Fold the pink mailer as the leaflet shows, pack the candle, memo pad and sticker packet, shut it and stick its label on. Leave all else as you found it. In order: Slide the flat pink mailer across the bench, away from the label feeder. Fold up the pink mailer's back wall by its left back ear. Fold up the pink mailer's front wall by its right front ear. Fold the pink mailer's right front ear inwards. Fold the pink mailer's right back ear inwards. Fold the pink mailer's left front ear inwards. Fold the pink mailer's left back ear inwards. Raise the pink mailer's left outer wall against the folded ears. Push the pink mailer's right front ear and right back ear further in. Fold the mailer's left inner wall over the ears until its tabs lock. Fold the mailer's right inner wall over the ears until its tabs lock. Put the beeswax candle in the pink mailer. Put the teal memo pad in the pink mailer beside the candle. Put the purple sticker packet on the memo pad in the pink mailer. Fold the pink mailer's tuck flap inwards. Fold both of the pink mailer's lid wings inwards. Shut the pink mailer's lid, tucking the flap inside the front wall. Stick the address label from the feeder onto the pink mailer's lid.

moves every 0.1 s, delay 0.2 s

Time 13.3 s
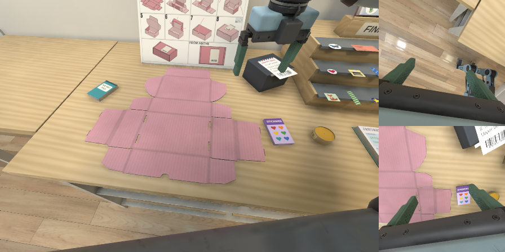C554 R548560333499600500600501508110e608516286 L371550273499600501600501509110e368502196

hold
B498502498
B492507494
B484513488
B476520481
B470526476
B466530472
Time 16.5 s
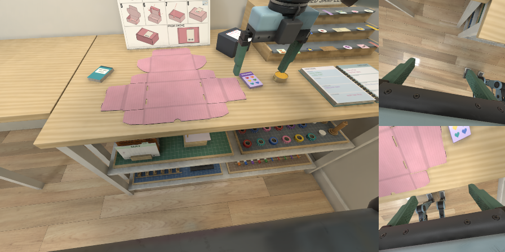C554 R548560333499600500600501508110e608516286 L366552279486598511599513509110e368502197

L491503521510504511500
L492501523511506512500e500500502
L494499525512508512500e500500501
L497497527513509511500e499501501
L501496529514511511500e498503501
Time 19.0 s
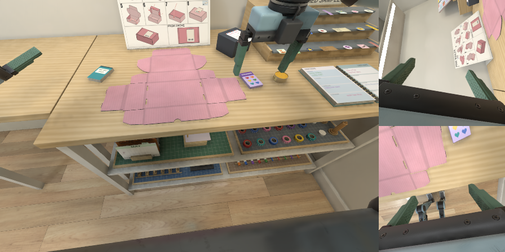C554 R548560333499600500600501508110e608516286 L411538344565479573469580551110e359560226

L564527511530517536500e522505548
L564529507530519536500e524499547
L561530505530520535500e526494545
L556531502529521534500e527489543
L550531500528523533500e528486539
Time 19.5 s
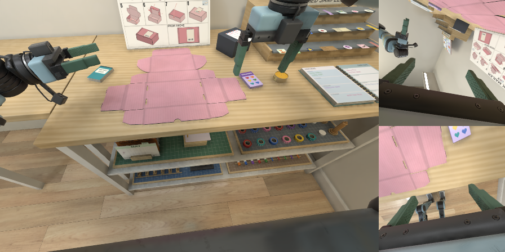C554 R548560333499600500600501508110e608516286 L445553350592499539461508592110e371565253

L543530499527524532500e529482537
L535529499526524531500e529479533
L527526500524524530500e529478528
L519523501521524528500e530477526
L512519502519523527500
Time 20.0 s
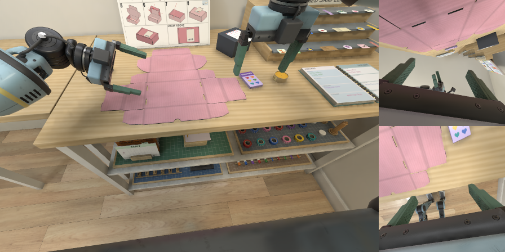C554 R548560333499600500600501508110e608516286 L470570349590544508517449585110e388557274

L506515503517522526500
L501511504515521525500
L497507505513519523500
L495503505511517522500
L493500505508515520500
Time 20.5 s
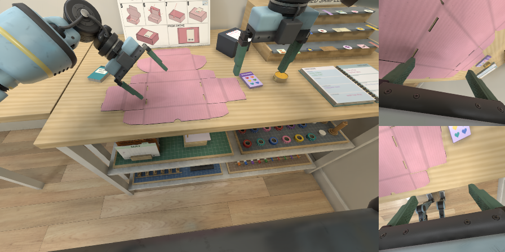C554 R548560333499600500600501508110e608516286 L474579351559581498572448546110e404545285

L493497505507513518500
L493496505506511515500
L493495505504509513500
L494496504503508511500
L495496503503506508500
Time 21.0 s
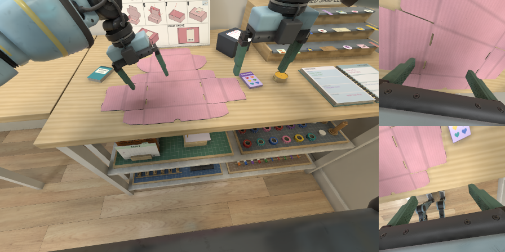C554 R548560333499600500600501508110e608516286 L471578354528596500594472518110e414536289

L496497502502503505500
L498498501501501502500
L500499500500501501500
hold
hold
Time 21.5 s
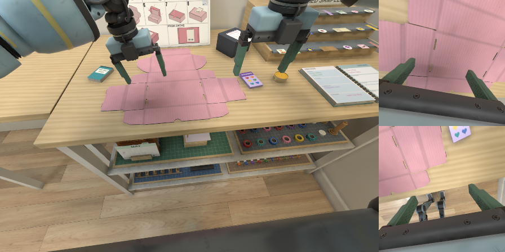C554 R548560333499600500600501508110e608516286 L469576355517598502598482509110e418532290

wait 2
R500501501
R500501502501499500500
R500502504503498499500
R500504506504497499500
R499505509505496499500
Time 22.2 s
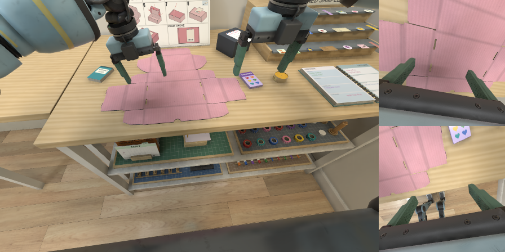C554 R548560334500600501600500509110e608516286 L469576355517598502598483509110e419532290

R499506511506495498500
R498507512507494498500
R498507514508493497500
R498507516509492497500
R497507518510491497500
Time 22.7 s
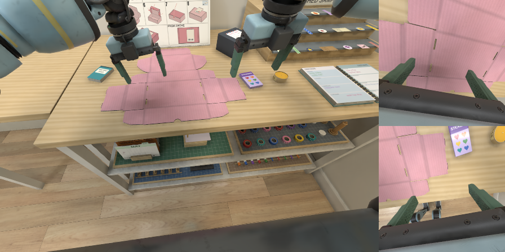C554 R548564340503599512598495518110e607517287 L469576355517598502598483509110e419532290

R496507520512490496500
R495506521513488495500
R494505521513486494500
R492504522514485494500e497507504
R490503522515484493500e498509504
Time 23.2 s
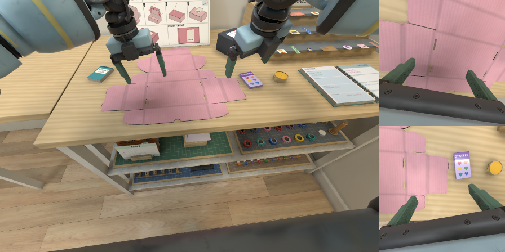C554 R546567350506594534592481535110e606519289 L469576355517598502598483509110e419532290

R488502522516483492500e497508504
R485500522516481492500e497508504
R482499520517479491500e496507504
R479496518518479490500e498507503
R476495516518478488500e497509504
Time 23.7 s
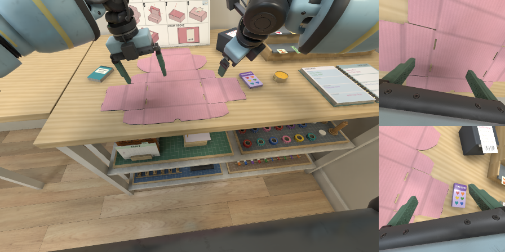C554 R540568363504579561571455554110e604523291 L469576355517598502598483509110e419532290

R473494513519476487500e497510504
R470494509520475487500e498509503
R467493504521475486500e497510504
R463490499522474485500e496510504 Le500500500
R460490494522474485500e496510503
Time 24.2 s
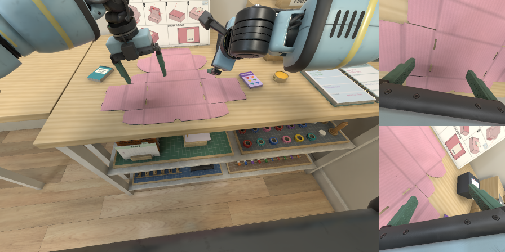C554 R525565370487554583530422555110e602527293 L469576355517599502598483509110e419532289

R459490489523473485500e496511503 Le500497500
R458488484525472485500e499510502
R458486479527472484500e498509502
R459485475528471484500e500508501 L500501500
R462481474529471484500e501505500
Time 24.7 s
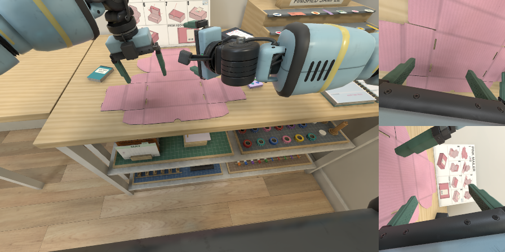C554 R503559365454524585482403518110e600532295 L469576355517599502598483509110e419531289

R470480476529472485500e502501499
R478479481526474487500e504499498
R486482487522478487500
R490484491519480488500
R493488493517482488500
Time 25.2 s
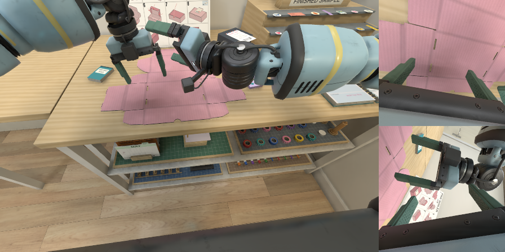C554 R485549353419505559461420454110e600534295 L469576355517598502598483509110e419531290

R495493494515483487500
R495498494513483486500
R495504494512483484500
R496509494512484483500
R498514494511484483500e490497505
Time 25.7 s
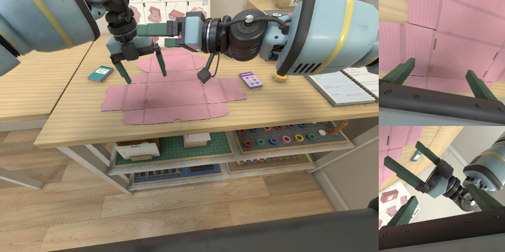C554 R482546349406515531466449421110e600531295 L469576355517598502598483509110e419531290

R500519495510484482500e488501505
R502522497509486481500e487499505
R504523497509486480500e486498505
R507523498508487480500e485498505
R511524500507488481500e486498504
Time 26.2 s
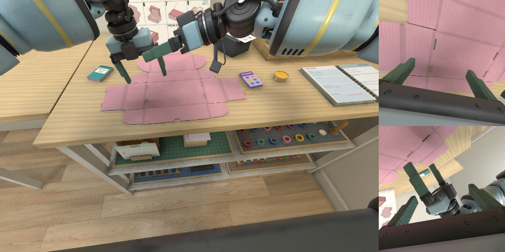C554 R482555347411544509478476405110e594529297 L469576355517598502598483509110e419531289

R513523502506489481500e485497504
R515521503505490481500e485498504
R516518503504491482500e486498503
R518516504503492483500e487499503
R519514504502493483500e488499502
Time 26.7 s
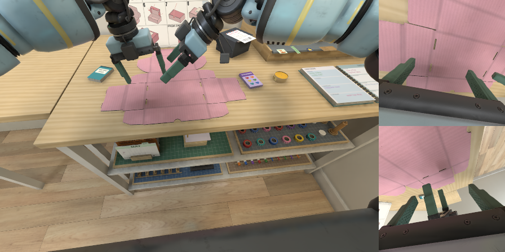C554 R489567347432573498494491401110e586528300 L469576355517598502598483509110e419531289

R518512504502494484500e488499502
R518510504502495485500e489499502
R518507504501496486500e490498501
R517505503500496487500e490499501
R516505503500497488500e491501502
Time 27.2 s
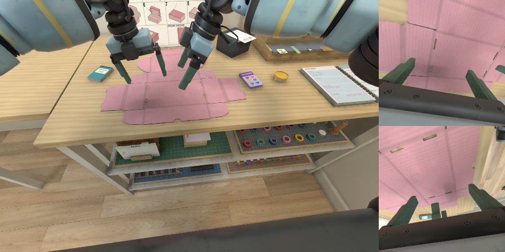C554 R499574349457590493504495400110e579527301 L469576355517598502598483509110e419531289

R515504503500497490500e493500501
R513502502500498491500e494498500
R511502501500498492500e495499500
R509501501500499493500e496500500
R507500501500499495500
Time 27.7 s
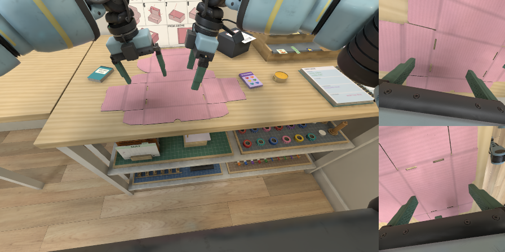C554 R507576350476597491508493401110e575527302 L469576355517598502598483509110e419531289

R505500501500499497500
R503501500499500498500
R501500500
R500500500500500499500
hold
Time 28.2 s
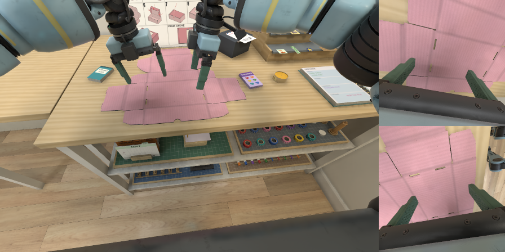C554 R510576351483598490509491401110e573527302 L469576355517598502598483509110e419531289

hold
R501509500500500500460 L500509500500500500460
R501518500500500501460 L500518500500499500460
R500522501500499501460 L500522500500499500460
R500520501500499500460 L500520500500500500460
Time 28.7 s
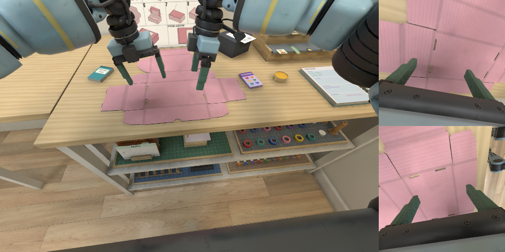C554 R511579351484598490509491401093e573528302 L469579355517598502598483509096e419532290

R500513500500500500469 L500513500500500500460
L500504500500500500460
L500500500500500500460
L500500500500500500469
hold
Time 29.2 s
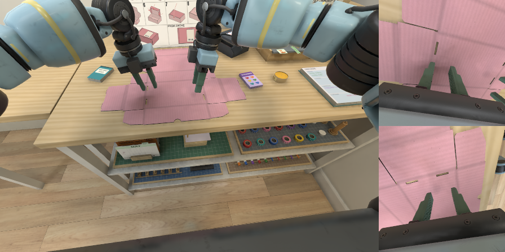C554 R511586351483598490510491401040e574532303 L469586355517598502598483510024e418536290

hold
hold
R500506499 L501504499
R500517497 L503511499
R500525496 L504517499
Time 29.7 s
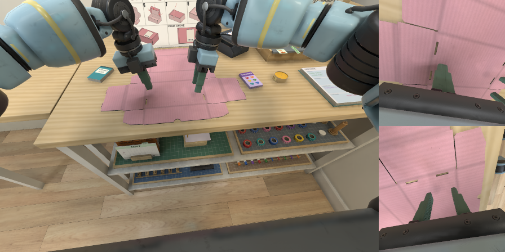C554 R511586351483598490510491401040e574532303 L469586355517598502598483510000e418536290

R500527496 L505518498
R500522497 L504515498
R500517497 L503511499
R500514498
R500512498 L503510499
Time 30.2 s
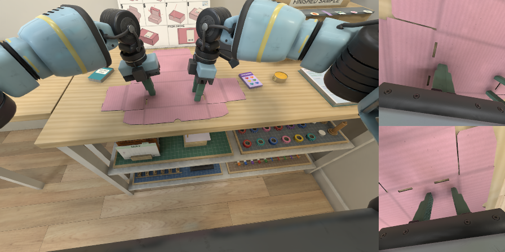C554 R511594350483598492510493401040e576536304 L470593355517598503598483510000e418540291

R500510498 L503509499
R500509498 L502508499
R501509494 L503508495
R502508486 L504508487
R504508476 L505508477
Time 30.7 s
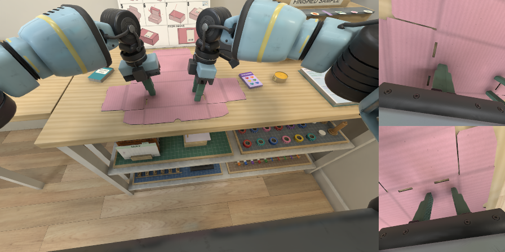C554 R511594350483598492509494401041e576536303 L471592355517599503598483510000e418540290

R504508470 L505508470
R504507466 L505508467
R505506464 L505507465
R505505462 L504507463
R505505463 L504507463
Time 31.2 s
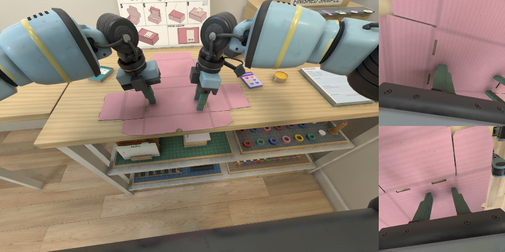C554 R512594337483598493510494401041e585535301 L472592342517598503598483510000e409539287

R505505464 L504506463
R505505466 L504506465
R504504469 L504506470
R503504473 L503506474
R502504481 L502506481
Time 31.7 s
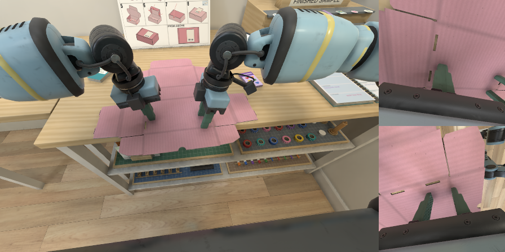C554 R514594319483598492510494401041e594534298 L474592324517598503598483510000e399538283

R501504490 L501506490
hold
hold
hold
R500504496498501499500 L501505497499501500500
R500505493498502499500 L501506495499503500500
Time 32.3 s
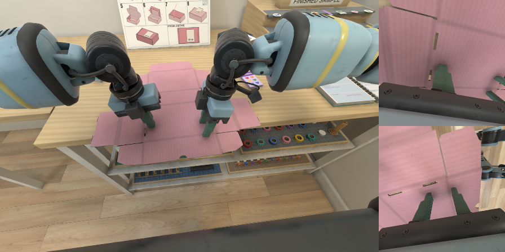C554 R514594313483598491510493401041e597533297 L474592318517598503598483510000e397538281

R500506490499503500500 L501506494499504500500
R499506489498503500500 L501507494498504500500
R500506491498502499500 L500507495498503500500
R500506494
hold
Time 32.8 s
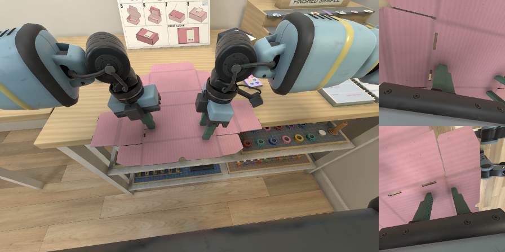C554 R514594311483598493505493400041e597533297 L474592317517598502598483506000e397539281

R500506497497500500500
hold
R500503497499499500500
R500500497503496500500
R499498502504495501500
